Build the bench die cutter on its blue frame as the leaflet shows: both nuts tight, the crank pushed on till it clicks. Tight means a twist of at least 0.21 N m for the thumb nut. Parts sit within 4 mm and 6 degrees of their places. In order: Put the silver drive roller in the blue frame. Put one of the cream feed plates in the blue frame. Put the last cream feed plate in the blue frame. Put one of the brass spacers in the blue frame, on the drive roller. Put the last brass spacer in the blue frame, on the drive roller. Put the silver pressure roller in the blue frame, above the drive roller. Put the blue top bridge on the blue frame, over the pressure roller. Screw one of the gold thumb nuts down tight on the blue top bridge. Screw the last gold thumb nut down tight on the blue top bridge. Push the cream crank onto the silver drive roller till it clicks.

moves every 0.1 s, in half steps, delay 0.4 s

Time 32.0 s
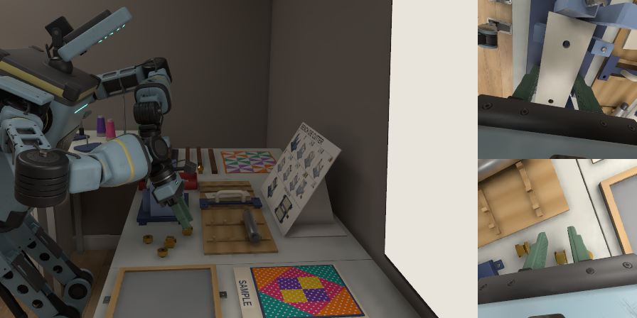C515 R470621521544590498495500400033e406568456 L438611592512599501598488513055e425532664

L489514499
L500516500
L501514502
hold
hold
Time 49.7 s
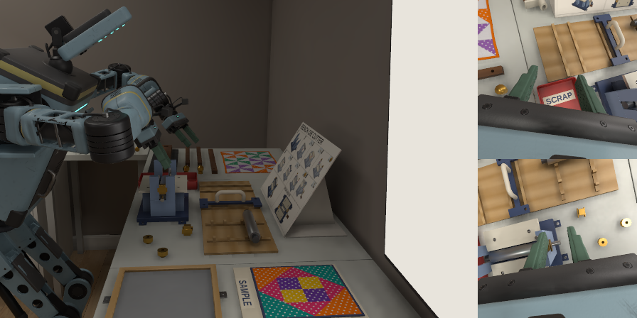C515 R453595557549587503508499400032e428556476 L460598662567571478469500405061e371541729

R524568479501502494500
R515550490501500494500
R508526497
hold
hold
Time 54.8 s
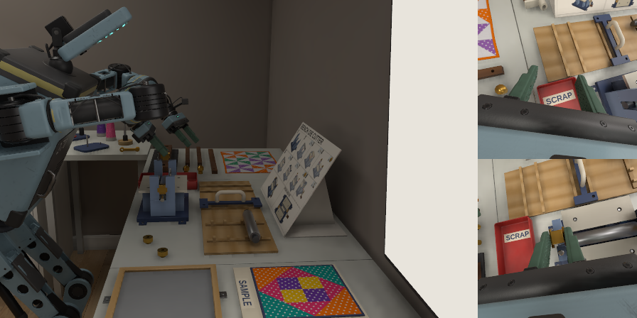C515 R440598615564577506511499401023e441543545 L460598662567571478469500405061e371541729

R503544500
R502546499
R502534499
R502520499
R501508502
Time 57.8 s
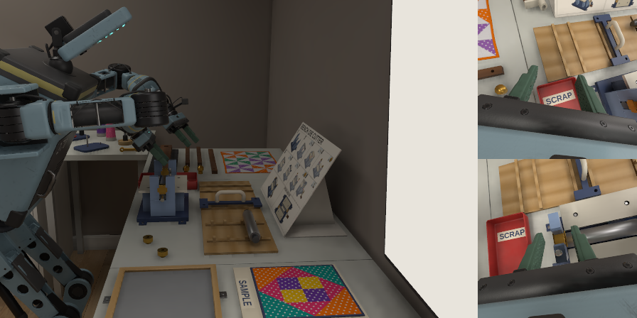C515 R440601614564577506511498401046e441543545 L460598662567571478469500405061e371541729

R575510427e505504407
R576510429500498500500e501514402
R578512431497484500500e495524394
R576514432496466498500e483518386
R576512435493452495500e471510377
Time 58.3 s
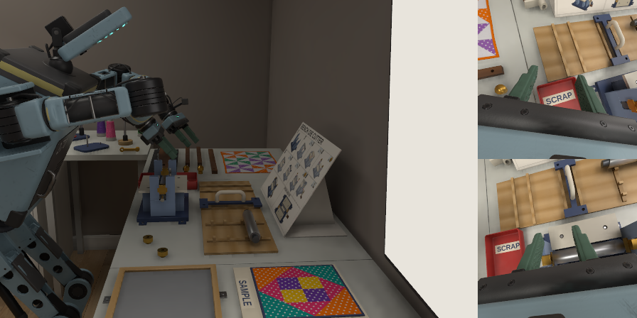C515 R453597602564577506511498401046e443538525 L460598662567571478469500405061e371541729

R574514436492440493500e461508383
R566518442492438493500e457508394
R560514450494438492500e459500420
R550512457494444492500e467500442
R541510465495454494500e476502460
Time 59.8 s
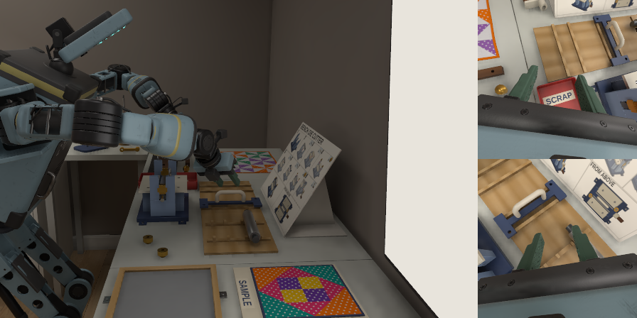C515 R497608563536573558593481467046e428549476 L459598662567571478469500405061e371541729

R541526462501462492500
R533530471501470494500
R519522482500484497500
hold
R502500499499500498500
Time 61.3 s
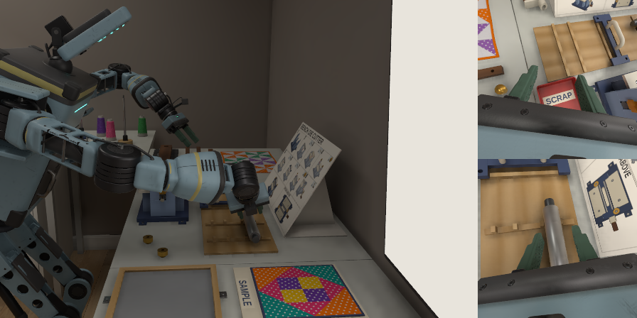C515 R512629552510571570596475512046e434574492 L460598662567571478469500405061e371541729

R500500500500500500460
R500500500500500500460
R500500500500500500460
R500500500500500500490
R500500500500500500490
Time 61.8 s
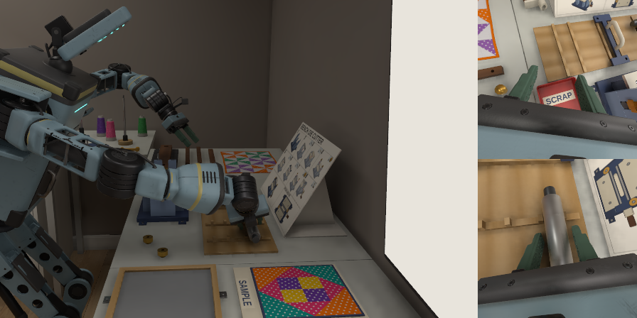C515 R512634552510571570596475511046e434576493 L460598662567571478469500405061e371541729

R500500500500500500490
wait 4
R500478500
R497454502
R489424512500500500500
R471408518500500503500
R454412526499500506500
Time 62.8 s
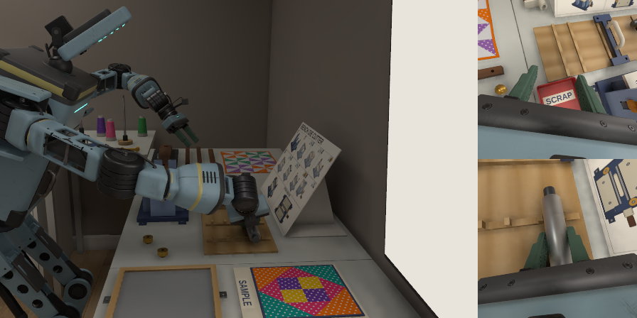C515 R511634552510571570596476512031e434576492 L460598662567571478469500405061e371541729

R445424534501500507500e487458462
R437436540501498507500e487462467
R434438542501498507500e490464475
R431442545501500507500e491466479
R428448544501500507500
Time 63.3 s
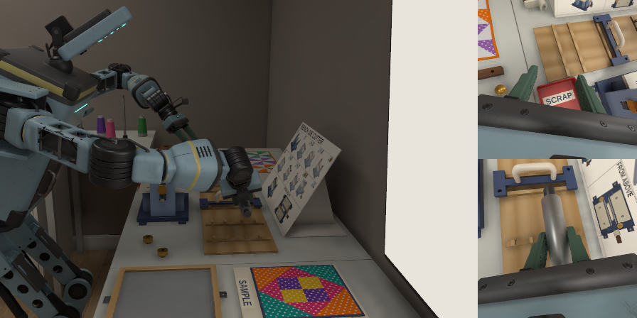C515 R503614558507572569597479511031e432566483 L460598662567571478469500405061e371541729

R426452546501500507500
R425454547499498508500
R425460547499498508500
R425460550499500508500
R423464548499500508500
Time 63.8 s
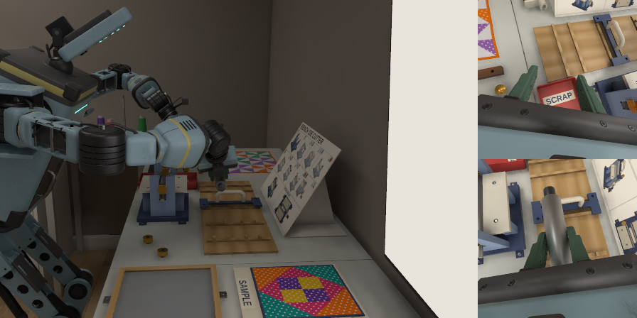C515 R483600570502572569598486511031e429557477 L460598662567571478469500405061e371541729

R422468549501500507500e506472511
R420476551501500507500e507474512
R420482551501498507500e511482517
R422492549499498508500e514482524
R426504546499500506500
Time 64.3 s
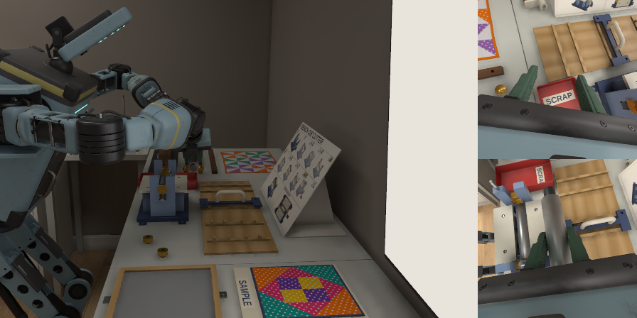C515 R460591586496573568599495511031e429551478 L460598662567571478469500405061e371541729

R445518534500500503500
R468530518500500503500
R488518507500500503500
R497502500
hold
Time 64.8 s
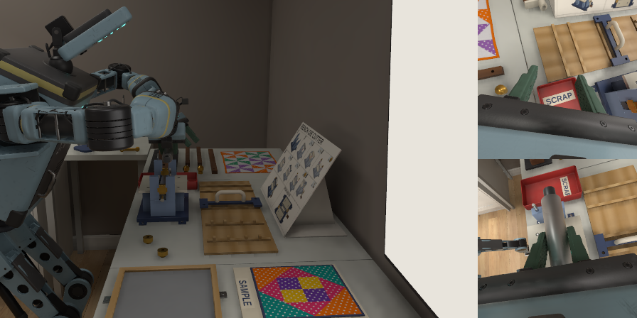C515 R442592597492573568599500512031e433548484 L460598662567571478469500405061e371541729

hold
R499516498499500498500
R499536498
R496538498497500500500
R499524498
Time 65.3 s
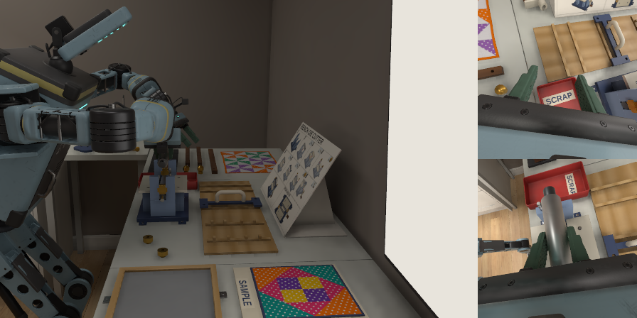C515 R441595598491573568599501512031e433549485 L460598662567571478469500405061e371541729

R499520498
R500520497
R500520497e500508500
R499518498e501504502
R499508498e500502500
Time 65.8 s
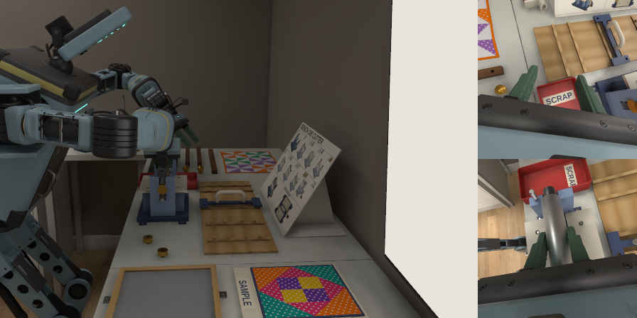C515 R440606598492574567599501512031e434553485 L460598662567571478469500405061e371541729

Re499500498
hold
hold
R500502500500500500513
hold
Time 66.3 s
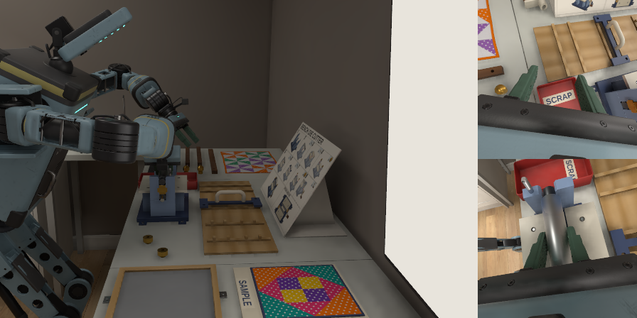C515 R440609598492574567599501512031e434555486 L460598662567571478469500405061e371541729

hold
R499502498
hold
hold
R500474500
R503448500500502500500
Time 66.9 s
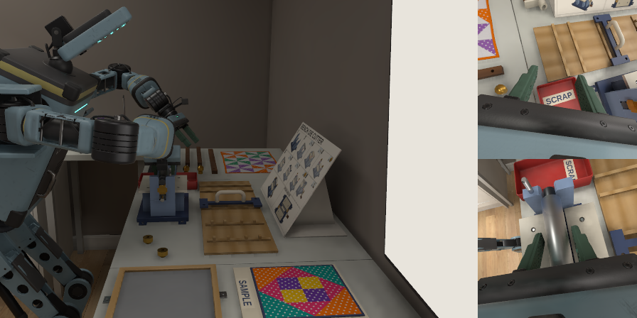C515 R440609598492574567599501512044e434556486 L460598662567571478469500405061e371541729

R518444501497514500500e499456498
R537454501494530499490
R565476502491550502500
R588500502490568503500
R600514500487580503500e522504544
R601522499488586504500
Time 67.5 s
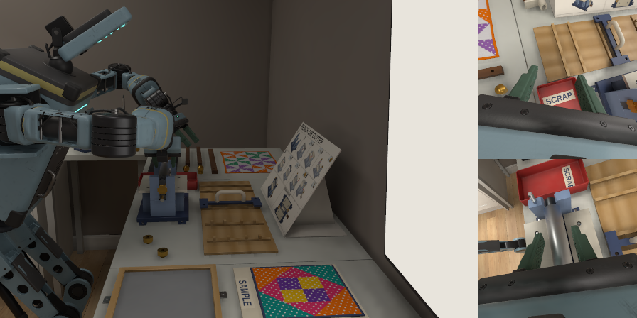C515 R443600598497575567600500504044e434547486 L460598662567571478469500405061e371541729

R599530496491590507500
R596530495489590509500
R593536495490588510500e524504591
R592538496493584511500
R576534496496566508500
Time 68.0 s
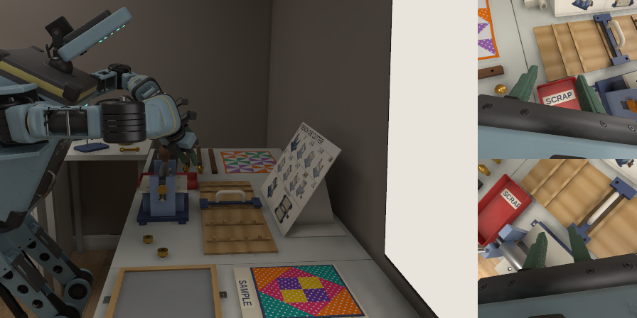C515 R468602598535582546579501439034e440547499 L460598662567571478469500405061e371541729

R556528496498544507500
R532516498500524503500
hold
hold
hold
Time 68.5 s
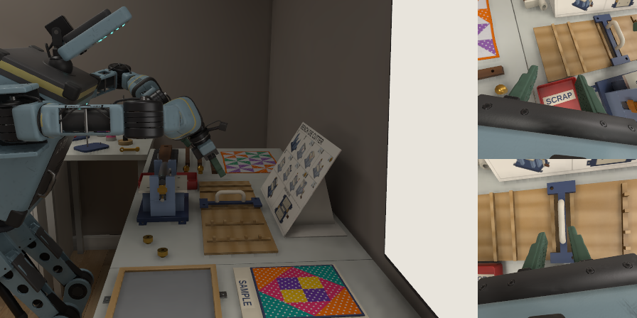C515 R491611597547588509519500402034e444550520 L460598663567571478469500405061e372541729

R508534501500500503500
R515564503498500504500
R517574505
R515566503500498500500
R508546501
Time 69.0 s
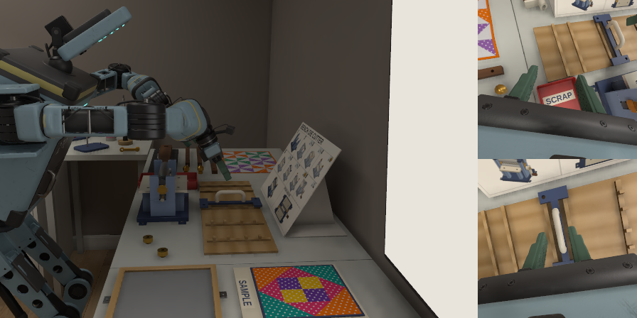C515 R494613597547588506512500401034e444553522 L459598662567571478469500405061e371541729

R504520499
R503504500
R500502500
hold
R500500500500500500466
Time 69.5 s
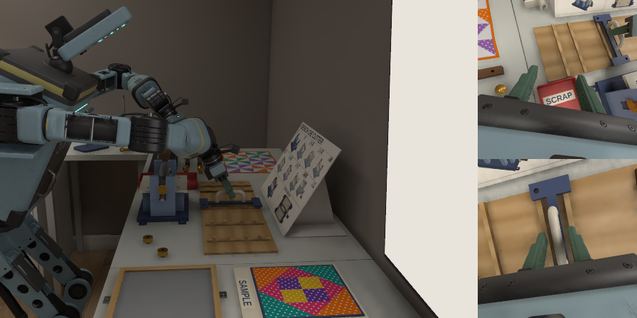C515 R498629598545589505512500401034e444561526 L460598662567571478469500405061e371541729

hold
hold
hold
hold
hold
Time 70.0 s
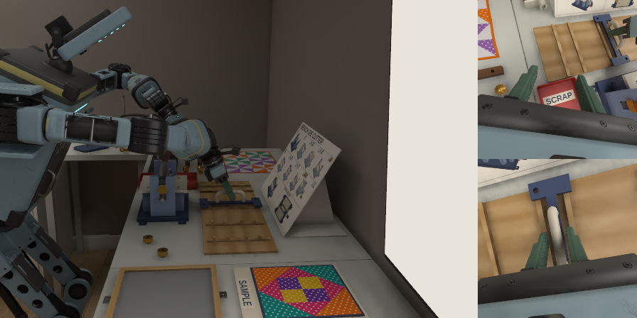C515 R498630598545589505512500401014e444561526 L460598662567571478469500405061e371541729

R500474500500498500500
R497446500500492500500e502464483
R488418502500474500500e501448466
R474404503500458500500e498448453
R460398501502446499500e494448441
R444404501500438500500
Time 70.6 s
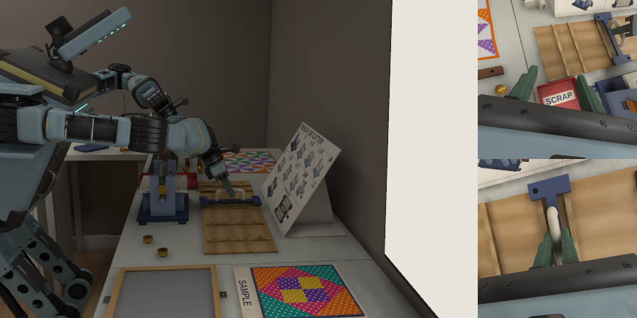C515 R497622598545589508518499402013e444558524 L460598662567571478469500405061e371541729

R430412499500434500500
R420420499501430502500
R411430497501428502500
R402436496500426500500
R395448494500428500500
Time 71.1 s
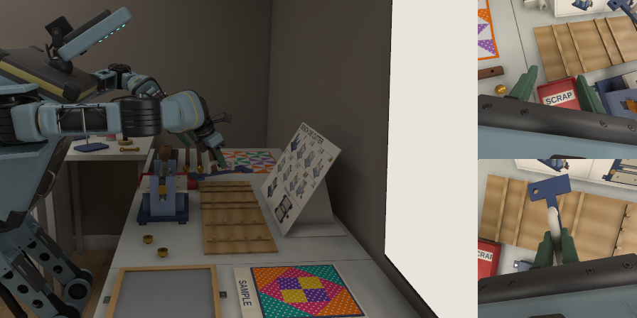C515 R485598598536589529562500422013e442545509 L460598662567571478469500405061e371541729

R391460492500432500500e487492467
R390480490500438500500e489498473
R396500491500446503500e493508482
R425526493500460503500
R458540495500472503500
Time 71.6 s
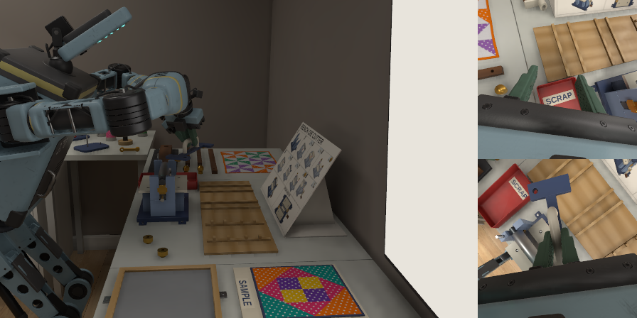C515 R458582596510588545598500478013e438541496 L460598662567571478469500405061e371541729

R483530498
R494510499500496500500
hold
hold
R503506500
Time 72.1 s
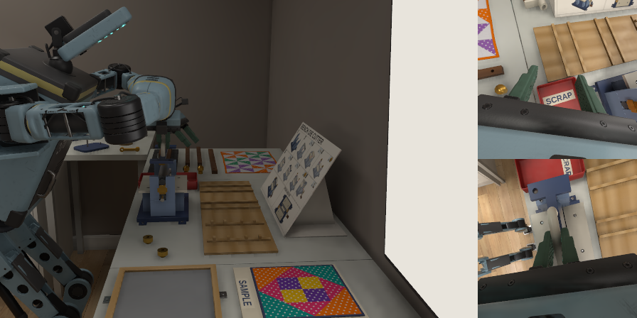C515 R441587594493588546599501512013e437546492 L460598662567571478469500405061e371541729

R504514499500502497500
R502518499
R500520500
R500524500
R502528499
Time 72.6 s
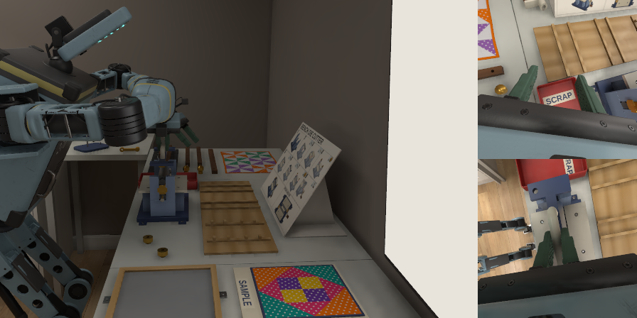C515 R441589594495588546599500512013e437546492 L460598662567571478469500405061e371541729

R500524500
R499514498
R499506498499500498500
hold
R500500500
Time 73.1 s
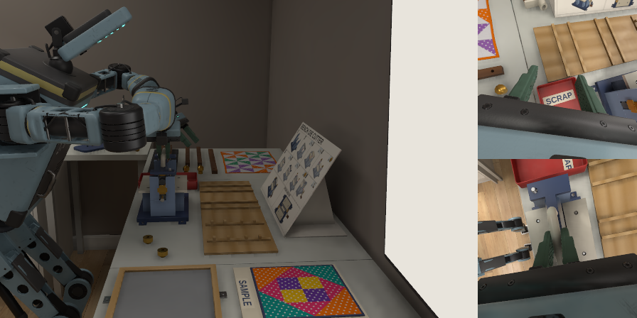C515 R441596594495588547599499512013e437550492 L460598662567571478469500405061e371541729

hold
R500500500501500502515
hold
hold
hold
hold
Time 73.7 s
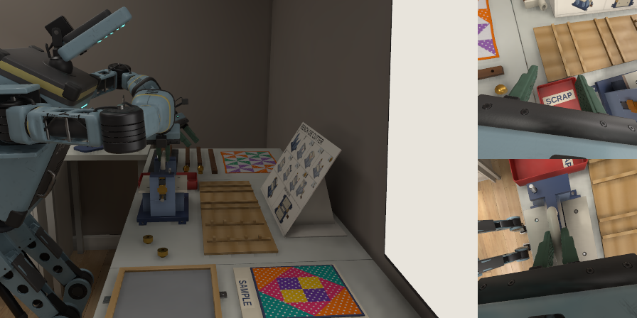C515 R441597594496589546599499512016e437550492 L460598662567571478469500405061e371541729

hold
R500474500
R500448497499498498512e498468501
R501442482496488498500e494464492
R502452460494476499500
R506478431492464499500
R509508406488454497500
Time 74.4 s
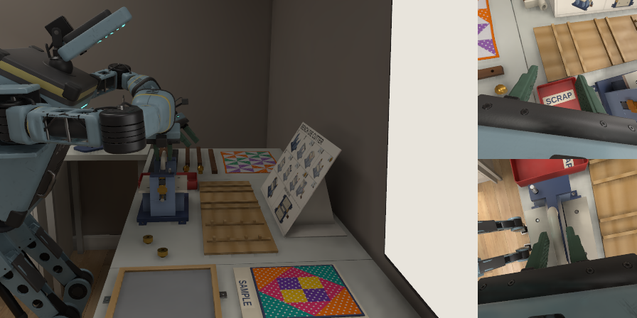C515 R441591594495589546599499512034e437547492 L460598662567571478469500405061e371541729

R512530396485448494500
R512540396484442492500
R512546399484438490500e477516465
R513552400486436488500e475510466
R514554402487434487500
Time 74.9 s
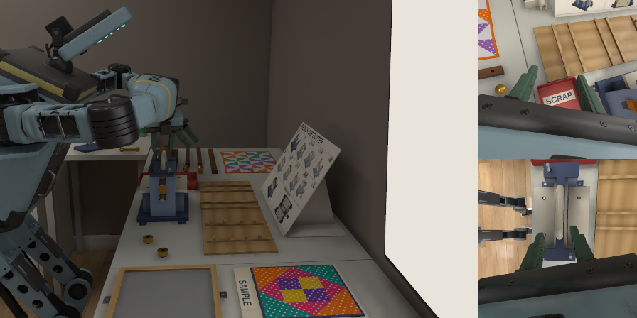C515 R443588574484593534588499547040e432548482 L460598662567571478469500405061e371541729

R515554404488434484500
R514556405491434482500
R515556406493436482500
R516556408495438484500
R517556412496440482500
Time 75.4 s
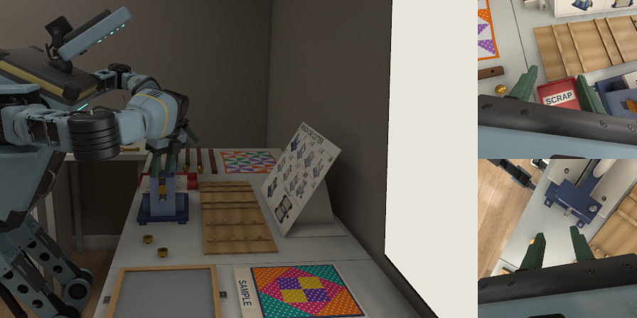C515 R447600549480597513551499586040e424552471 L460598662567571478469500405061e371541729

R518558414498446484500e444508455
R516556418500454487500
R512544434500464490500
R507534451499476493500
R504518473500488497500
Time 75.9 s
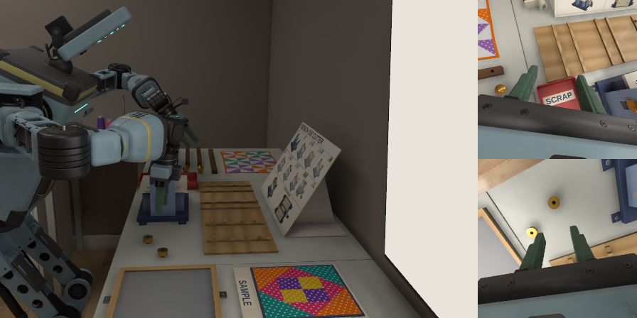C515 R451616523493600500494499600040e410557458 L460598662567571478469500405061e371541729

hold
hold
hold
hold
R501522502
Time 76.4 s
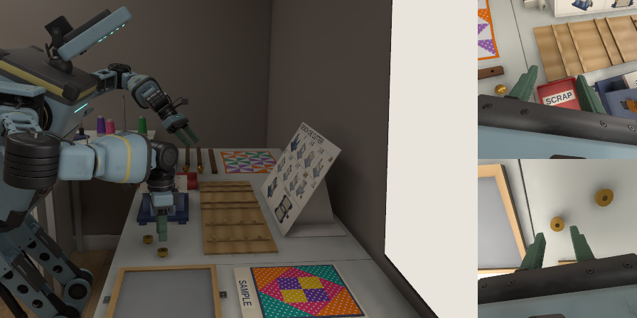C515 R453625510500600500470500595040e403558453 L460598662567571478469500405061e371541729

R501546502499500498500
R501554502
R501550502
R500534500
R500518500
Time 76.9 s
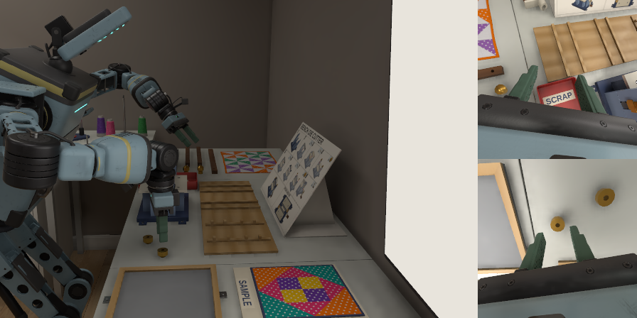C515 R453629510500600500470500595040e403560454 L459598662567571478469500405061e371541729

hold
hold
R500500500500500500460
hold
hold
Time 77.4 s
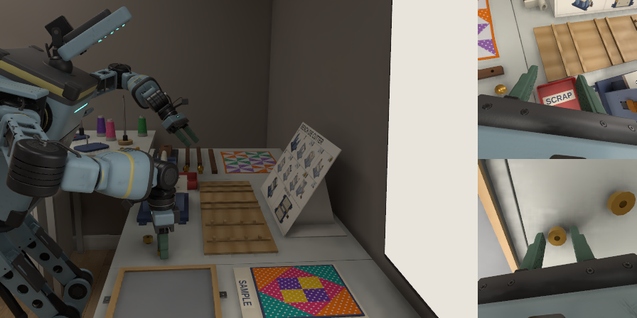C515 R454638510500600499470501595040e404563455 L460598662567571478469500405061e371541729

hold
hold
hold
R499474506
R500446516500496500500
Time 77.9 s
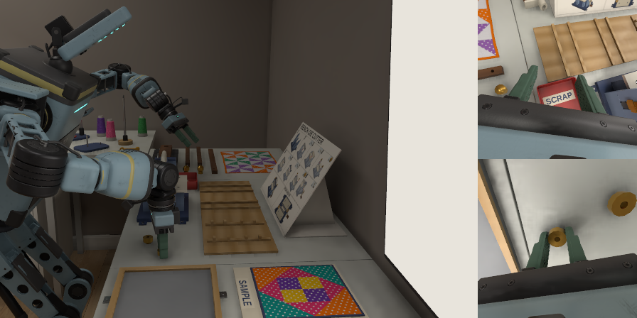C515 R454638510500600499470501595026e404563455 L460598662567571478469500405061e371541729

R500430538500492500500
R499426560500490500500e533480519
R499426572501488502500e546474529
R498430578501486502500
R496436582498486501500
R498438584498486501500
